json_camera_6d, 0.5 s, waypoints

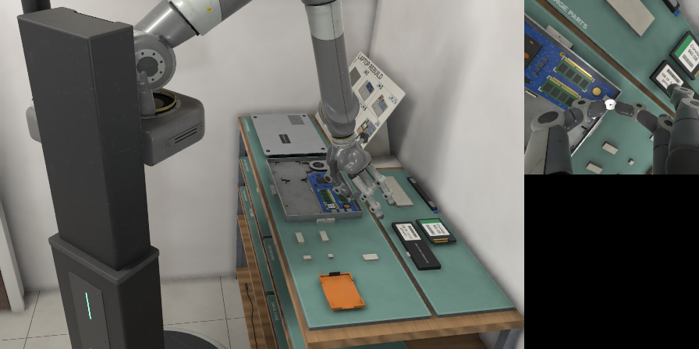R 250 61 1412, 23 81 54, 71 24 -66, 12, tips 0 -20 158, 30 100 174, 0 15 160, -30 101 174. Base. Camera 837, 5 -86 -51
{"arm": {"position": [0.250, 0.061, 1.412], "rotation": [0.666, -0.530, 0.525, 0.711, 0.238, -0.662], "gripper": 0.012, "thumb": [0.000, -0.020, 0.158], "index": [0.030, 0.100, 0.174], "middle": [0.000, 0.015, 0.160], "ring": [-0.030, 0.101, 0.174]}, "base": [0.000, 0.000, 0.000]}

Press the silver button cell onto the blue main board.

{"arm": {"position": [0.246, 0.057, 1.425], "rotation": [0.881, -0.309, 0.359, 0.462, 0.393, -0.795], "gripper": 0.000, "thumb": [0.000, -0.017, 0.156], "index": [0.030, 0.101, 0.174], "middle": [0.000, 0.010, 0.158], "ring": [-0.030, 0.100, 0.174]}, "base": [0.000, 0.000, 0.000]}
